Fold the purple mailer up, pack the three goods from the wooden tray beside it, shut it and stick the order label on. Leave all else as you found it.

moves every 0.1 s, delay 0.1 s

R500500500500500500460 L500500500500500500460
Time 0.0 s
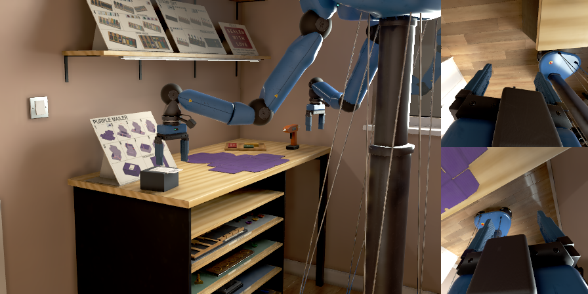C510 R622586900500600500575500566094e645544826 L454587677500600500575500566094e530544695

R496502498500500500460 L507504514501499502460
R491507496500499500460 L519511536503499505460
R488510495499499500460 L527514551505499506500
R488511494499499500460 L530510555505498506500
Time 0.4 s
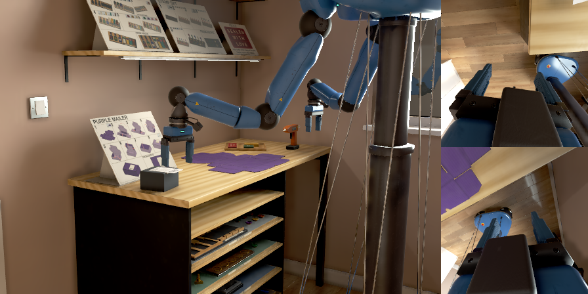C510 R618589899500600500575500566055e644544825 L461591690494600504574502567080e542551701

R488510494500499501460 L531506555505498505460
R487510494500499501460 L531503554505499504460
R487510493499499500500 L531500553505499503460
R486510493 L532498553505499503463
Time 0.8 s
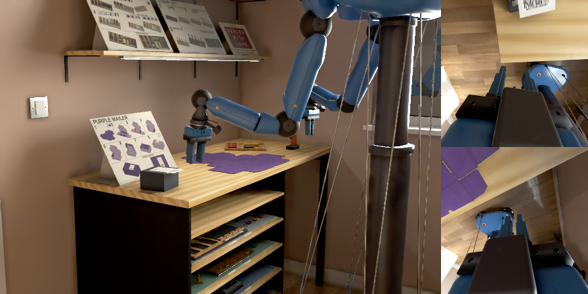C510 R612594896500600499574501568000e642545823 L476592714487599510573502569022e560557707

R487510494500499500500 L533496553505500502500
R487510494 L533494553505500500500
R487510494 L534493553505500499500
R487510494500499500500 L535493553504500499500
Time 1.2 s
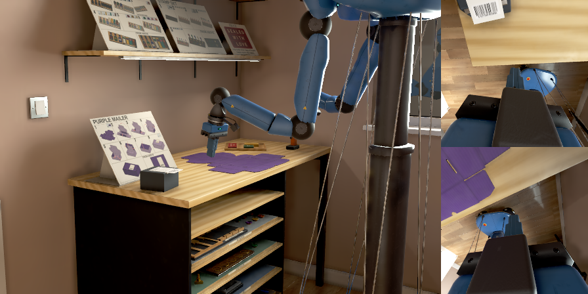C510 R606598894500600499573501568000e640545822 L491590737485598517572499569000e573559709

R487510494 L535494553504500498500
R487510494 L535495553504501497500
R487510494500499501500 L535497552504501496500
R487510494 L535498552504501495500
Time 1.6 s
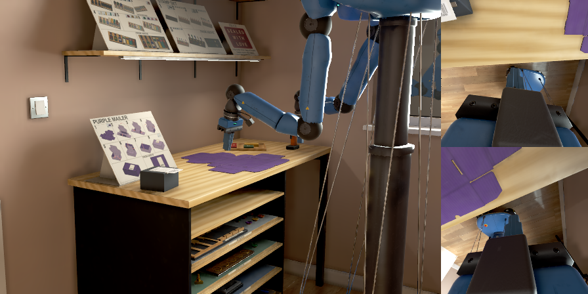C510 R600603891500600499572501569000e638545821 L507587760489597521572493569000e577559708

R487510494 L536501553503501494500
R487509494 L536503553503501494500
R487509494500499500500 L535506553503501493500
R487510493 L536510553503501492500
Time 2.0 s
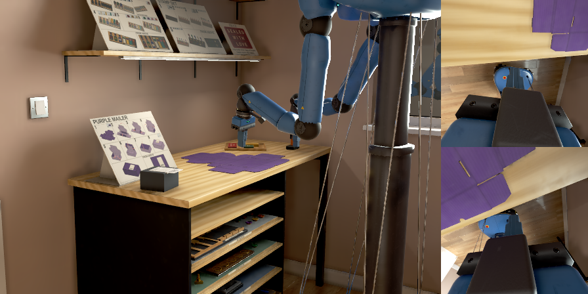C510 R595607889499600498571501570000e635544821 L523589782497597525572485567000e575559712

R487510493 L535514552503501492500
R487510494 L535517551503501491500
R487509494 L534521550502501491500
R487509494 L533524549502501491500
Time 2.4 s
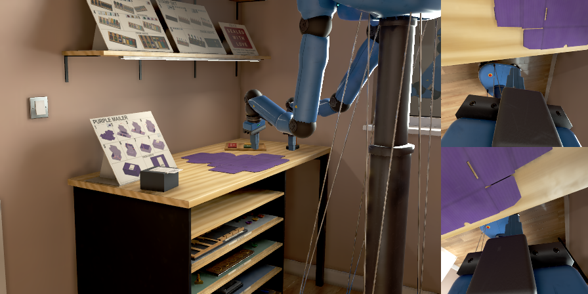C510 R589612886500600498571501570000e633543820 L539597804510596528570474566000e572558720

R487510493501499500500 L532527548502500490500
R487510492 L530531547502500490500
R488509493 L529534545502501490500
R487509493501500500500 L528535543502501490500
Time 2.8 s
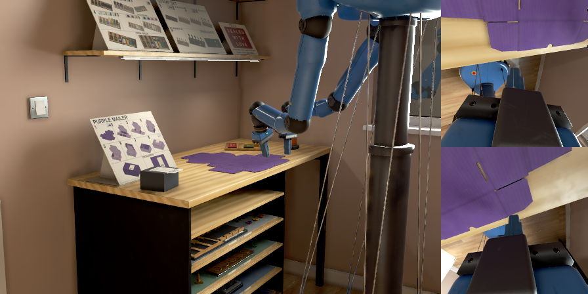C510 R583616883500600499571501571000e630542820 L554610824524593529566462565000e569555733

R491507495 L520526531501500493500
R496502498 L508511514
hold
hold
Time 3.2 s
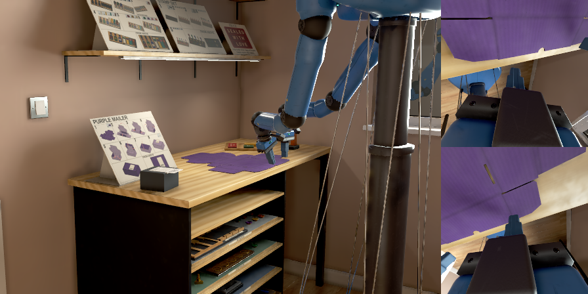C510 R580618882500600500571500571000e628542820 L559617832530591530564458565000e568552740

hold
L500500500
hold
B503498502
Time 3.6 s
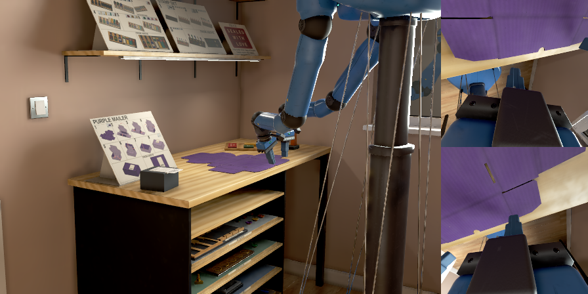C510 R580618882500600500571500571000e628542820 L559617832530591530564458564000e568552740

R500500500 B507494504
B512490507
B516487509
B521483512
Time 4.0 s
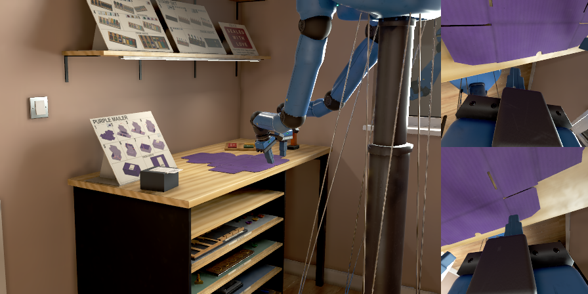C510 R577618886500600500569500572000e626542826 L557617836529591531563458566000e567552745

B524480514
B527478516
B529477517
B532475519
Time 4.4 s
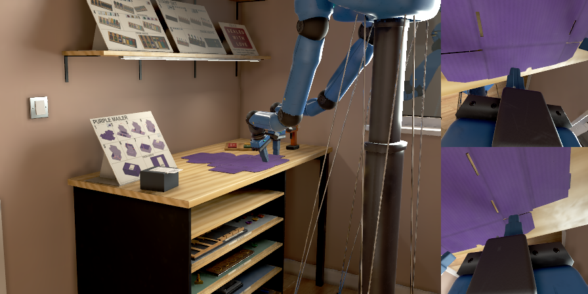C510 R569618899500600500566500575000e621542840 L551617848527591532559458569000e566552757

B533474520
B533474519
B532474519
B532474519
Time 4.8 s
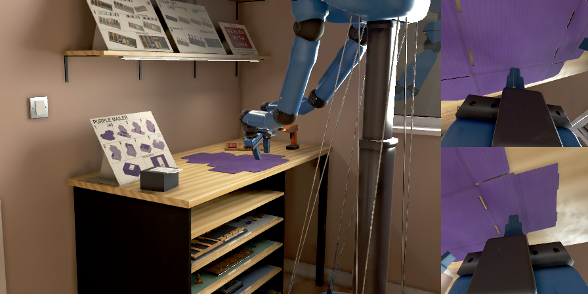C510 R558618914500600500561500579000e613542858 L543617862526591533555458572000e563552771

B531476518
B528478516
B525480515
B522482514
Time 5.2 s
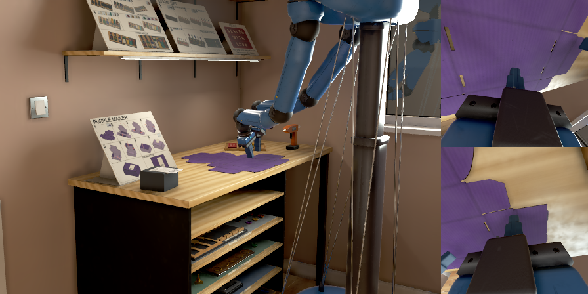C510 R547618926500600500557500582000e605542873 L535617873524591534551458575000e560552784

B519485511
B514488508
B509492506
B505496503
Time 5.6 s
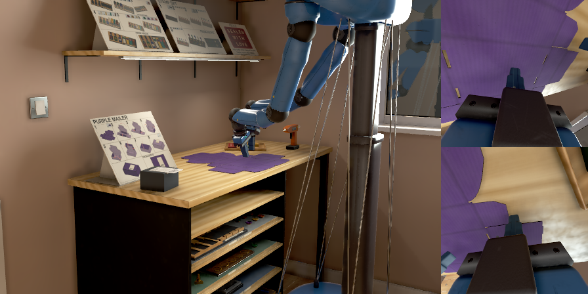C510 R541619932500600500554500584000e601542881 L531617879523591535549458576000e558552790

hold
hold
hold
hold
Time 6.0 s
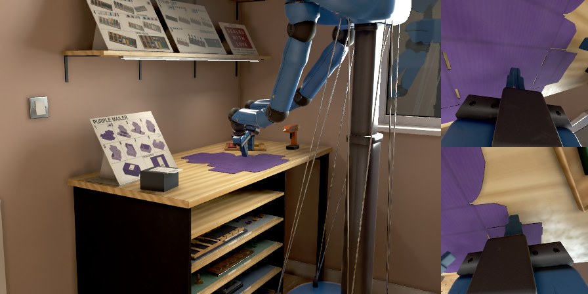C510 R541618932500600500554500584000e601542881 L531617879523591535549458576000e558552791

hold
hold
R501512500 L502511503
R502521499500501500500 L504522504500501500500
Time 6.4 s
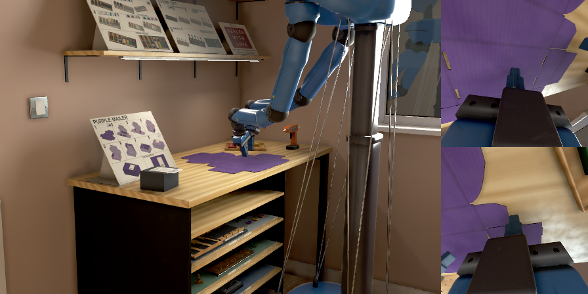C510 R541620932500600500554500584000e600542882 L531619880523591535549458576000e558552791

R500518498 L505523502
R498510496 L504518500
R497504494 L503513498
R496502494 L503512498
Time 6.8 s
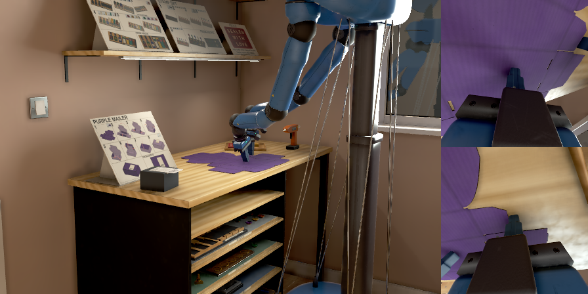C510 R541625930500600501555500583000e599540882 L532624880522590536550457575000e557551793

R496499496
R496495496500500502500
R496490496502500506500
R495487495504500509500
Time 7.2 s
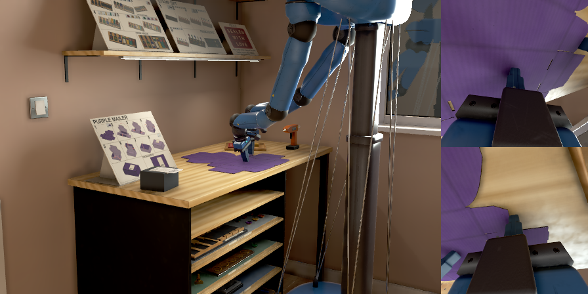C510 R541623930497600503555499583000e602544879 L532624880522591536550458576000e558551793

R494485493505500510500
R493485491505499510500
R491487489503499507500
R490489487500500504500
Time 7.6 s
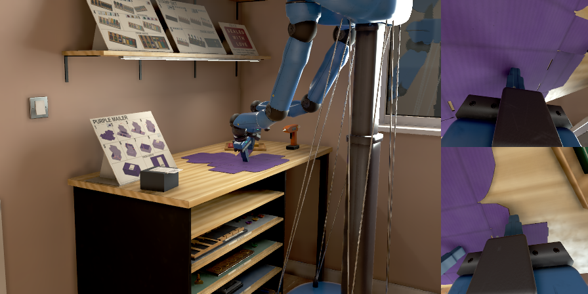C510 R540615928485598512555498583000e610550872 L532624880522591536550458575000e557551793

R488493483498500501500
R486497480496500498500
R482506474495500496500
R482508477496500495500
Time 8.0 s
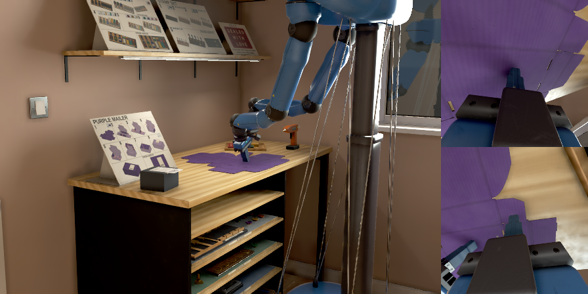C510 R534613919487599509555500583000e607549870 L532624880522590536550457575000e557551793

R484506478496500494500
R486504480496500494500
R487508482496500495500
R488514485497500496500
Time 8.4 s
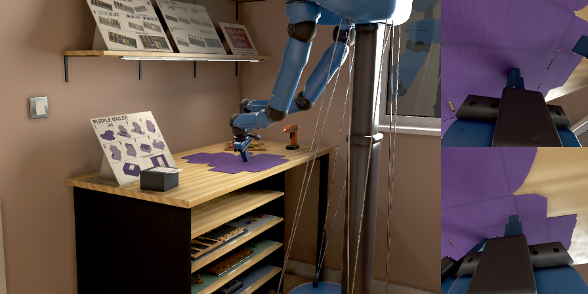C510 R528616910496600503555500583000e599545870 L532624880523590536550457575000e557551793

R491520490497500497500
R496520493497500497500
R510506491
R525490487
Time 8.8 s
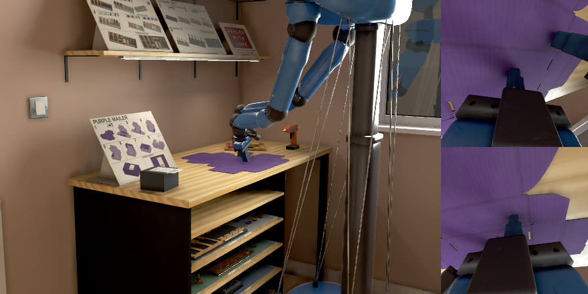C510 R527622905500600500555500583000e596544870 L532624880523590536550457575000e558551793

R535485483
R540489475
R543495468
R545498465
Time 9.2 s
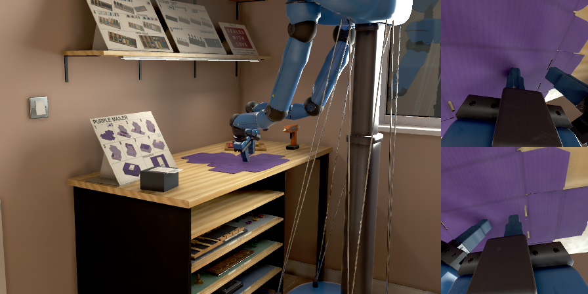C510 R544617894499600500555500583000e616555859 L532624880522590536550457575000e557551793

R544500463
R541501460
R536502457
R529505453
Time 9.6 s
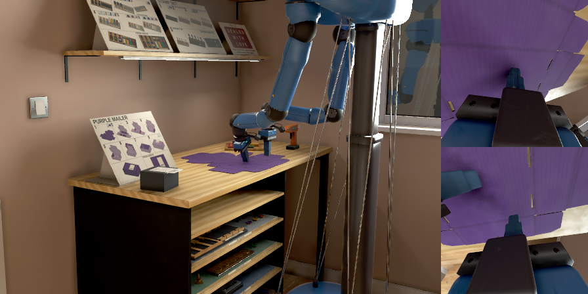C510 R562617875499600500555500583000e637559848 L532624880522590536550457575000e557551793

R524507449
R522508448
R518507455
R510504476
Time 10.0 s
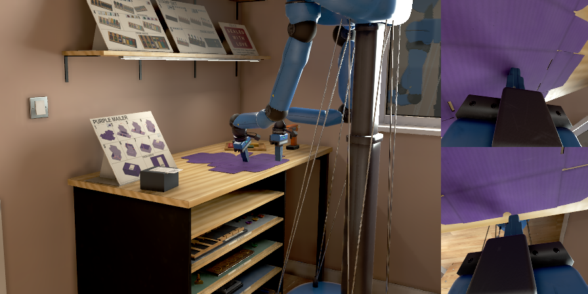C510 R572620853499600501555500583000e651558846 L532624880522590536550457575000e557551793

hold
R499501501499500499500
hold
hold
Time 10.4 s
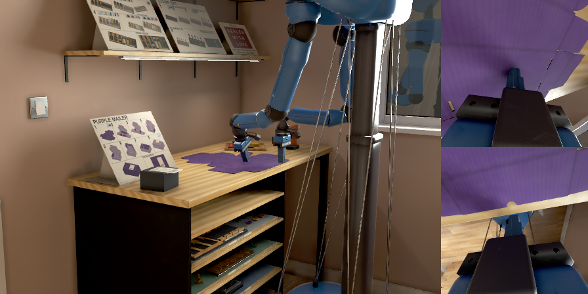C510 R572620851500600500555500583000e652558846 L532624880523590536550457575000e558551793

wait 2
R498501502
hold
R498501502
hold
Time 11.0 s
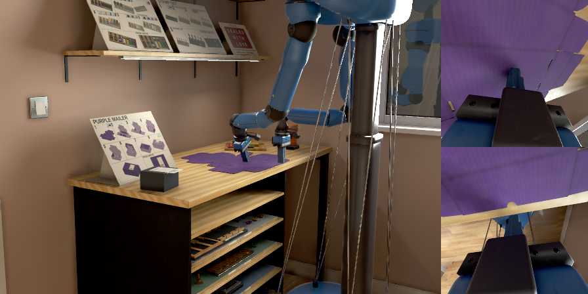C510 R572620851500600500555500583000e651558846 L532624880523590536550457575000e557551793

hold
R494496529
R488492557
R486492567
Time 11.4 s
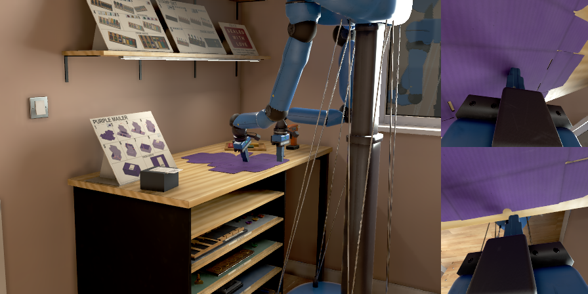C510 R570618863500600500555500583000e647559846 L532624880522590536550457575000e557551793

R485493567
R483495567
R481498567
R480499567
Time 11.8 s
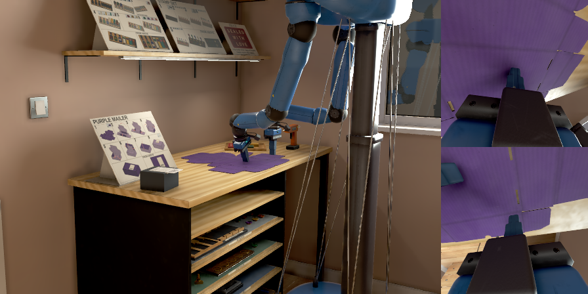C510 R564616892500600499555501583000e632558852 L532624880522590536550457575000e558551793

R478500566
R474502564
R470504560
R467506552
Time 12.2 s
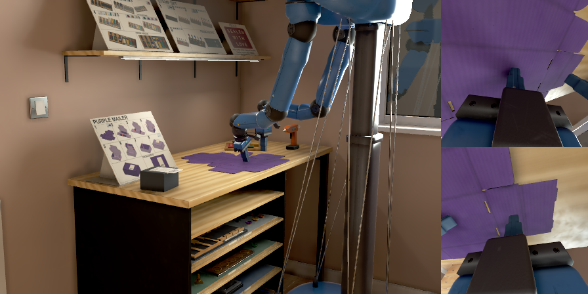C510 R554617919500600499555500583000e615552869 L532624880522590536550457575000e558551793

R466508545
R471511533
R481516514
R490519501
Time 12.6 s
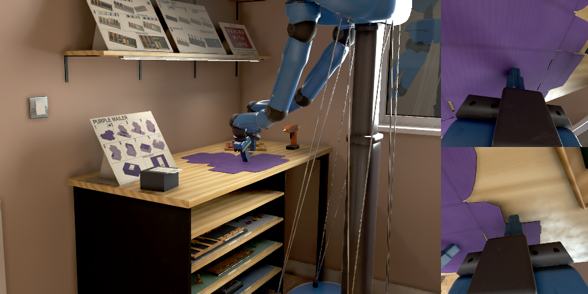C510 R543622933500600499555500583000e600541883 L532624880523590536550457575000e558551793

R495516498
R497510499
hold
hold
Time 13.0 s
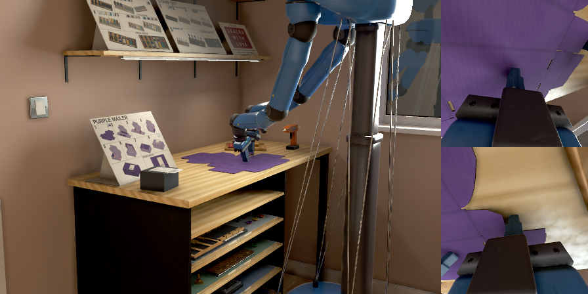C510 R542625932500600500555500583000e598539884 L532624880522590536550457575000e557551793

R497501498
R495498495
R495494495501500502500
R495492496502500504500
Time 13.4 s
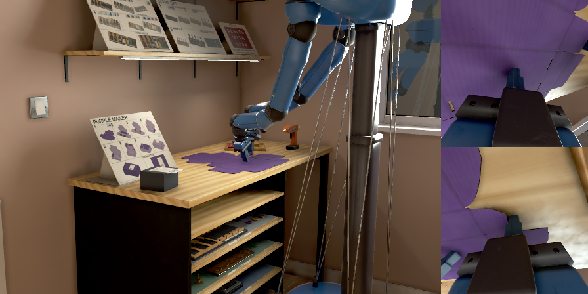C510 R540624930499600501555500583000e600541881 L532624880523590536550457575000e558551793

R496492496502500504500
R496491495502500504500
R495491493501500503500
R494490491501500503500
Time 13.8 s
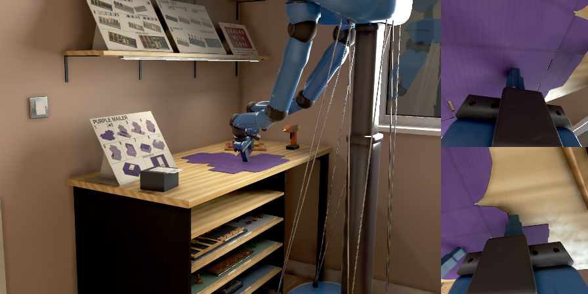C510 R539619929493600505555500583000e604545877 L532624880522591536550458575000e557551793

R493491489501500503500
R492493487501500502500
R491496485500500502500
R489500483500500502500
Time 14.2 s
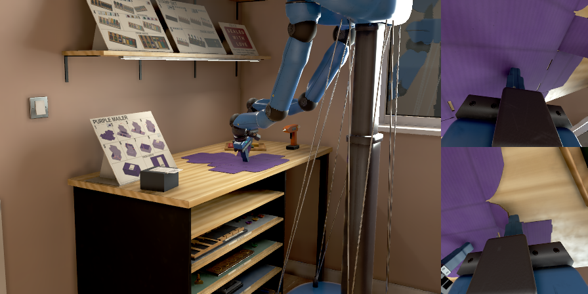C510 R536614924489599507555500583000e606548873 L532624880522591536550458575000e557551793

R487503480500500500500
R484504478499500498500
R484505478497500496500
R485507480496500495500
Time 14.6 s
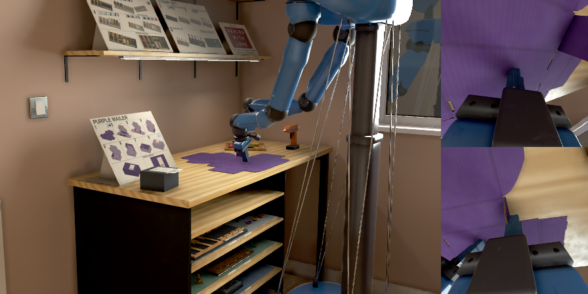C510 R530614915492599506555499583000e603547870 L532624880522590537550457575000e557551793

R486513481496499495500
R487517485497499496500
R490520489497500497500
R496520492497500497500
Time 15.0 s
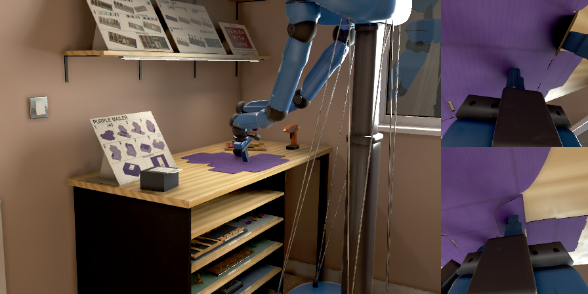C510 R525620907498600502555500584000e595543871 L532624880523590536550457575000e558551793

R510507491498500498500
R524491488
R533485484
R539489476
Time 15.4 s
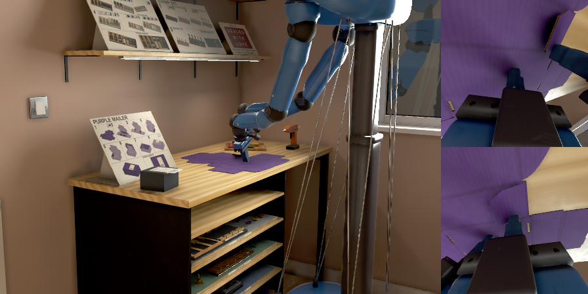C510 R534619901500600500555500584000e604549866 L532624880523590536550457575000e557551793

R544495469
R545498465
R544499464
R541501461
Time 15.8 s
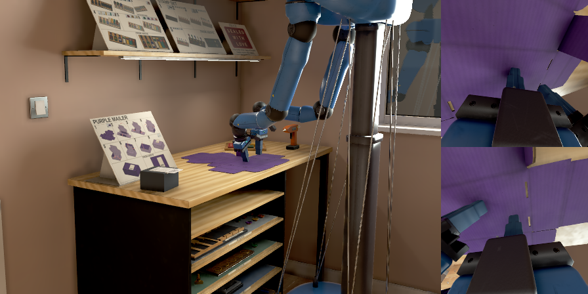C510 R553617886499600500555500584000e626558854 L532624880523590536550457575000e557551793

R537502457
R530505453
R524507450
R522508449
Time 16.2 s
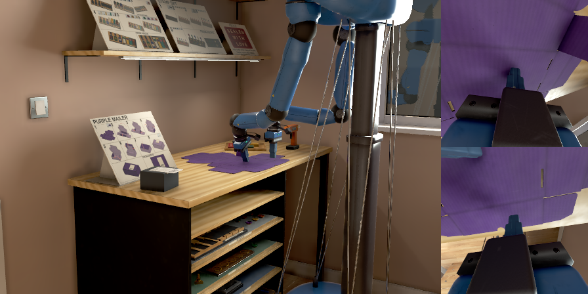C510 R567618864500600500555500584000e644559846 L532624880522590536550457575000e557551793

R519507453
R511504473
hold
R499501501
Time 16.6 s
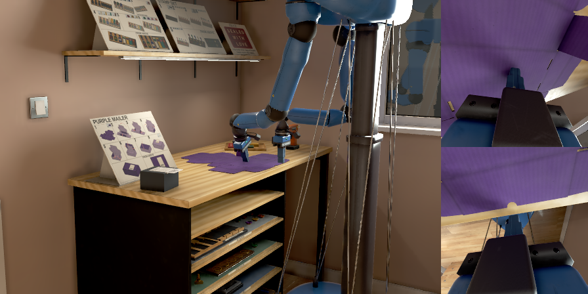C510 R572620851500600500555500584000e652558846 L532624880522590536550457575000e557551793

hold
R498502502
R496509503
R493514503
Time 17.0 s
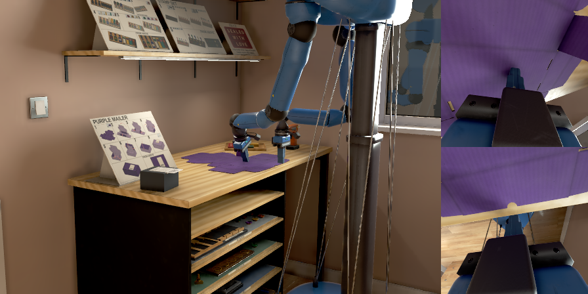C510 R572622852500600500555500584000e651558846 L532624880522590536550457575000e557551793

R492512504
R492508505
R491504507
R491501507
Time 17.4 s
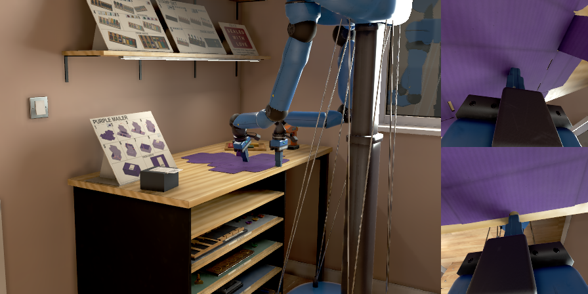C510 R569625853500600500555500584000e647559846 L532624880522590536550457575000e557551793

R492498506501501502500
R493495504502501504500
R493491504504500507500
R492488505505500509500
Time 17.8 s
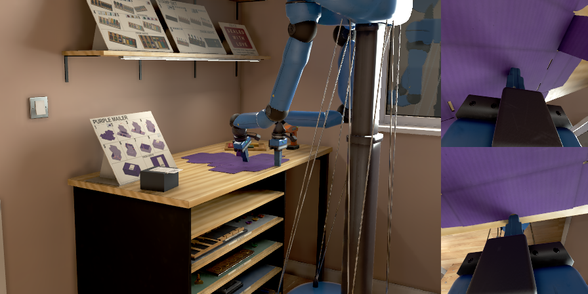C510 R568623854496600502555500583000e649559846 L532624880522590536550457575000e558551793

R490485506505500509500
R488484507505500509500
R485485509503500509500
R483487510500500509500
